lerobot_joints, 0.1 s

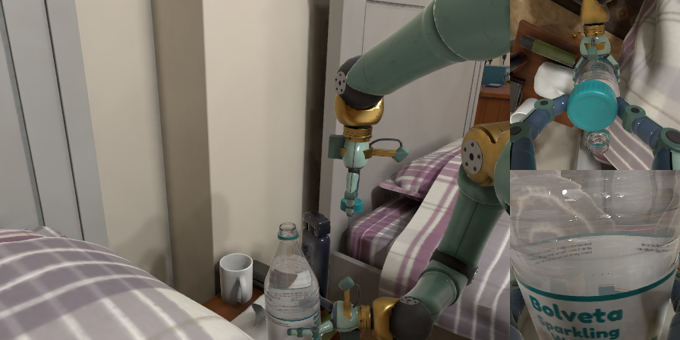R joints 9 22 -43 122 113 65 -15, 414 -114 178, 96 -26 -9, -26 -97 0, 78, tips 0 -44 96, 0 45 96. L joints 156 -3 -117 97 -36 66 142, 344 -96 376, 0 0 -100, 37 93 0, 24, tips 0 16 96, 0 -19 96. Torso joints 130. Camera 504 416 605, -4 -95 -32, -100 4 0
{"right_j1.pos": 8.7, "right_j2.pos": 22.1, "right_j3.pos": -42.9, "right_j4.pos": 121.7, "right_j5.pos": 112.9, "right_j6.pos": 65.4, "right_j7.pos": -15.3, "right_grip.pos": 94, "right_thumb_x.pos": 0.0, "right_thumb_y.pos": -43.7, "right_thumb_z.pos": 96.1, "right_index_x.pos": 0.0, "right_index_y.pos": 45.2, "right_index_z.pos": 96.4, "left_j1.pos": 156.0, "left_j2.pos": -2.8, "left_j3.pos": -116.8, "left_j4.pos": 96.8, "left_j5.pos": -36.3, "left_j6.pos": 65.9, "left_j7.pos": 142.5, "left_grip.pos": 29, "left_thumb_x.pos": 0.0, "left_thumb_y.pos": 16.2, "left_thumb_z.pos": 95.9, "left_index_x.pos": 0.0, "left_index_y.pos": -19.0, "left_index_z.pos": 96.4, "t1.pos": 130.3}

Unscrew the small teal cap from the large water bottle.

{"right_j1.pos": 8.7, "right_j2.pos": 22.0, "right_j3.pos": -42.9, "right_j4.pos": 122.1, "right_j5.pos": 113.0, "right_j6.pos": 65.5, "right_j7.pos": -15.7, "right_grip.pos": 76, "right_thumb_x.pos": 0.0, "right_thumb_y.pos": 8.3, "right_thumb_z.pos": 84.5, "right_index_x.pos": 0.0, "right_index_y.pos": -16.3, "right_index_z.pos": 77.7, "left_j1.pos": 156.0, "left_j2.pos": -2.8, "left_j3.pos": -116.9, "left_j4.pos": 96.9, "left_j5.pos": -36.3, "left_j6.pos": 65.8, "left_j7.pos": 142.5, "left_grip.pos": 12, "left_thumb_x.pos": 0.0, "left_thumb_y.pos": -11.1, "left_thumb_z.pos": 80.0, "left_index_x.pos": 0.0, "left_index_y.pos": 19.9, "left_index_z.pos": 67.5, "t1.pos": 130.8}
